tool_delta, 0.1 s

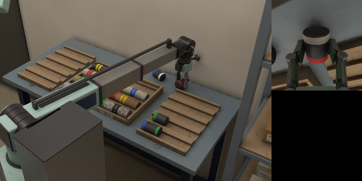R 256 1065 1507, 0 100 0, 60 0 -80, 46. Base. Camera 1082, 1 60 80, 100 -1 0

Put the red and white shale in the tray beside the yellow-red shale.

R493493445500500505488 B500500500
